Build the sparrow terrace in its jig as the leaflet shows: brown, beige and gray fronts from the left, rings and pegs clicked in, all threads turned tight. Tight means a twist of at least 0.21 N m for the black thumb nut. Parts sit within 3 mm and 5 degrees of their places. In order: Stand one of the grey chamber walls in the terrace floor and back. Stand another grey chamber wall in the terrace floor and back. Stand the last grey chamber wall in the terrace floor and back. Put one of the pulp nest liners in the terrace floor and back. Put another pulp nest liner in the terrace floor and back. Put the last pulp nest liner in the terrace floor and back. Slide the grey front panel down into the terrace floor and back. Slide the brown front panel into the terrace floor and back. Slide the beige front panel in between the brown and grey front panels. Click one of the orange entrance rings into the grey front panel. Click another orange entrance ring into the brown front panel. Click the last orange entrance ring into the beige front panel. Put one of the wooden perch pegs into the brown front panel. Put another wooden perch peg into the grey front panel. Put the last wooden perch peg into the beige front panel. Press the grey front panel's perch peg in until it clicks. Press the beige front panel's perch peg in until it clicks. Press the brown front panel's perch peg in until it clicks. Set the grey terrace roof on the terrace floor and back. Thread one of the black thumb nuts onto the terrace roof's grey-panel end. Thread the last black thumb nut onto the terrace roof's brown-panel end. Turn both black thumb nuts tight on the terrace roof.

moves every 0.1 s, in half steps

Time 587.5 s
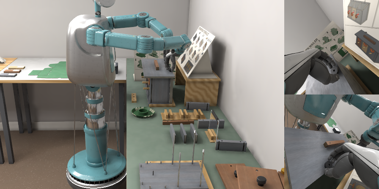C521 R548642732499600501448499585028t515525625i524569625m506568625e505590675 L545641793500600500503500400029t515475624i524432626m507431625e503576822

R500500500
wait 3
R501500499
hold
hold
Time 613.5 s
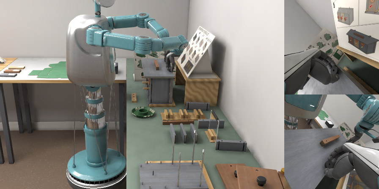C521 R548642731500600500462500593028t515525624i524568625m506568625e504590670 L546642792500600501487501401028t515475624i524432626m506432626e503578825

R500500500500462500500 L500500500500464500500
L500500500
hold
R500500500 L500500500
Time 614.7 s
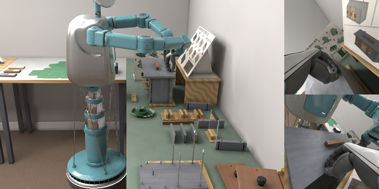C521 R548642731500600500448500585021t515528625i524564626m506565626e506590675 L546642793500600501502501400020t515472624i524438625m506436625e503577822

Rt502524492i498490497m499490496 Lt502479493i498510497m500511496
Ri498489496 Lt501480494
R500502500i498488496m500490496 L499502501
R500502500500520500500t503523492 L500502500500518500500
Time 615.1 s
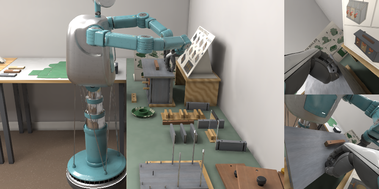C521 R548642731500600500449500586020t514530625i524565625m506564625e506590675 L546642793500600501501501400020t516472624i524438625m507436625e503577822

R500502500500548500500t503524491m500489495 L500502500500546500500t501478493
R500502500500576500500t504527490i498486496m500488495e469492424 L500502500500576500500t501475491i498511496m499512494e487472549
R500502500500598500500t504530488i498485495m500486494 L500502500500600500500t502472490i498513496m499514494
R501502501501602499500e461466426 L500502503500602500500t502471489
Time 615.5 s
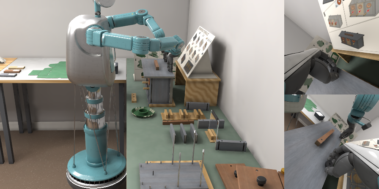C521 R548642731500600499495501600019t514530624i525564625m506564625e500589661 L546642792501600501454501411019t516472624i524438625m506437625e502572831

R503502500501592499500 L500502503501590501500m499514494
R503502500500584500500 L500502503501582501500i498513495
R501502501500580500500e492478486 L500502503500580503500e474488565
R500502500500578500500e493478490 L501502504499576501500
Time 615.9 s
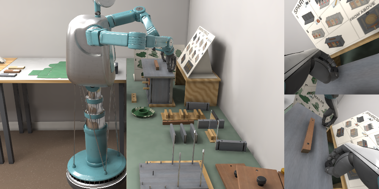C521 R548643731500600499560501580019t513530624i525563625m506564625e495581654 L546642792500600501407501462018t517471624i525439625m505437625e497569845

R500502500501578499500 L501502504500576500500
R503502500500584500500 L501502504500582500500
R503502500500592500500 L501502504501588501500e465500561
R504500501501590499500t507530488i496486495 L503502506500588503500
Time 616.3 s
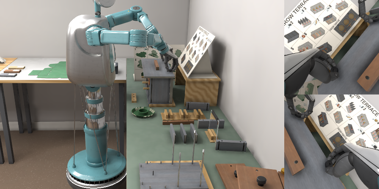C521 R548642731499600500592501539018t513530624i525563625m507564625e497579656 L545642792501600501401500514018t517471624i525439625m505437625e490569858

R506500500500582497500 L504504504499578501500e476486530
R504500499499574499500 L503504503499570501500t500472489
R504500499500570500500 L504502504500568500500
R504500499500568500500 L504502504500564500500e496528516
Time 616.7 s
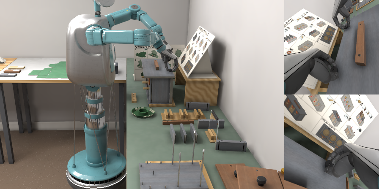C521 R548642731500600501598500479019t515530625i524564625m506564625e502580666 L545642792501600501427500568018t516471624i525439625m505436625e487567862

R504500499497566500500 L506502503500562500500e503556514
R504500499497566500500 L506502503500562503500e506576511
R504500499500574500500 L507502501501572501500e513592499
R504500499500588500500e520496576 L507502501501586501500e523590475
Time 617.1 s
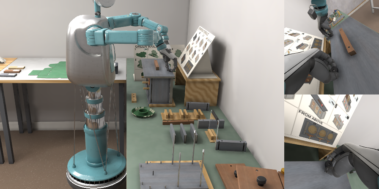C521 R548642732500600500580500440019t515530625i524564625m506564625e506582677 L545642792501600502461499592018t517471624i525439625m505437625e488581864

R504502499499600501500e514470591 L506502503499598501500
R504500499499608501500e510474595 L506502503497606503500
R503500497499606501500e504488583 L506502500500606503500t499472489i496513495
R503500497499592501500e501500569 L507502499500590503500
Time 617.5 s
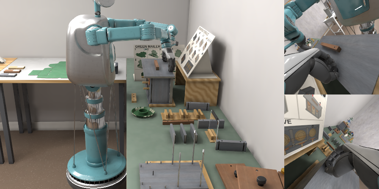C521 R548643732500600500512500401019t514530625i524564625m506564625e509578696 L545642793501600501541499591018t517470624i524438625m505436625e496590850

R503500497500568500500e499494549 L504500499500566503500
R503500497500536500500 L504500499500534500500
hold
hold
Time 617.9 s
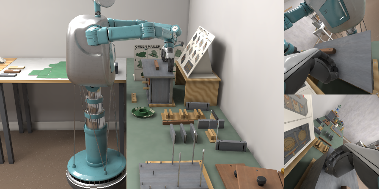C521 R548643732500600500489500401019t514530625i524564625m506564625e509577702 L545642793501600500560500580019t516470624i524437625m505437625e500590840

Rt505526490i498488496m499489495 Lt498477492i498513496m500512495
Rt502511497i499495499m500495499 Lt499490497i499506498m500505498
R503498497t500499500i500501500m501500500 Lt500501500i500499500m500499500
Rm501501500 Lt500501500
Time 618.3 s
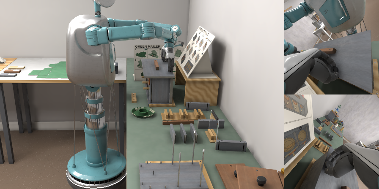C521 R548642731500600500489500401021t513528625i524564625m506564626e509577702 L545642793501600500560499580021t517471624i524436625m505436625e500590840

Rt501499500i500502500m500502500 Lt500502500i500499500m500498500
Rt501499500i500503500m500502500 L501500499t500502500i500498500m500498500
Rt501498500i500504500m500504500 Lt500503500i499498500m500497500
Ri500502500 Li499498500m500498500
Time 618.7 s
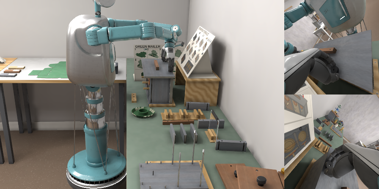C521 R549642731500600500489500401028t514525625i524568625m506568626e509577702 L546642793501600500560499580027t517474624i524433626m505433625e500590840

Rt501499499m500501499 Lt500501500
Rt500498500m500499500
Rt501500500m500499500 Lt499500500
Lm501500500
R499500501500498500500 L500500500501498501500
R499500501500478500500 L500498500500478500500
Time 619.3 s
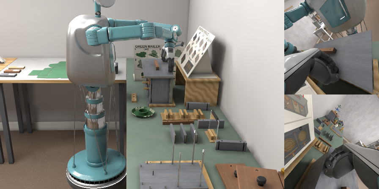C521 R548642731500600500489500401029t515524625i524568625m506568625e509577702 L546642793500600500559499581028t516475624i523432626m506432625e500590840

R500500500500450500500t500501500 L500498500500450500500
R500500500500422500500 L500500503500420500500t499500500
R500498500500400500500e493464436 L500500500500400500500
R499498499500396500500 L500500500499396499500
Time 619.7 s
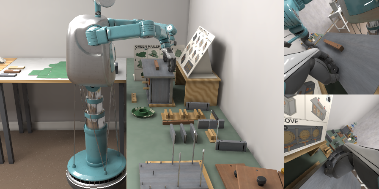C521 R549642731500600500540500408028t515525625i524568625m506568625e508572693 L546642793500600502511498599028t515475624i523432626m506432625e494590855

R499500499500400500500 L499498499499400499500i501500500e457464568
R499502499499408501500e483478429 L499500499499408499500e479470535
R500500500500418503500 L500500500497416500500e476454530
R500498500501426501500 L500498500496422499500
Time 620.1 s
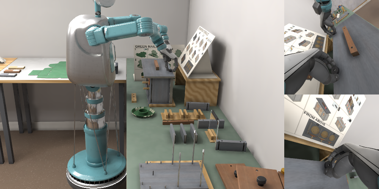C521 R548642731500600499589500454028t515525625i524568625m506568625e504567678 L546642793500600502447499585028t515475624i524432626m506432625e487582865

R500502497501428501500e479496436 L497500500499426499500e494454503
R501500499500424500500 L499500499500424500500
R500500500500422500500 L501500499500422500500
R500500500501422501500e473500445 L503500500499418499500
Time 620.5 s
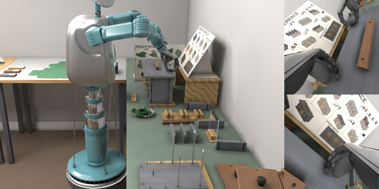C521 R548642731500600499600500507028t515525625i524568625m506568625e500567665 L545642793500600501411499545028t515475624i524432626m506432625e487576864

R501502499501418501500 L503498500499414499500e528498460
R501500499501414501500e479486470 L503498500499412499500
R499500499500420500500 L501498499499420499500
R503498500500430500500 L500500500500430500500
